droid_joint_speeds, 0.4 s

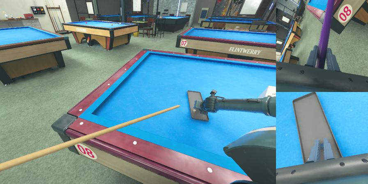R joints 63 82 -99 85 31 -38 -88, 449 -635 25, 48 -48 -73, -71 -70 0, 10. L joints 115 99 -134 71 -14 66 -172, 403 548 178, 66 -65 -38, -50 -1 -87, 23. Torso joints 372. Base. Head -24 36. Camera 110 -35 555, 74 -33 -59, -41 -91 0

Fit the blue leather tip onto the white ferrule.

[0.06, 0.11, 0.07, 0.29, 0.01, -0.22, -0.03, 1.00, 0.00, 0.00, 0.00, 0.00, 0.00, 0.00, 0.00, 1.00, 0.000, 0.000, 0.000, 0.000, 0.00, 0.00]
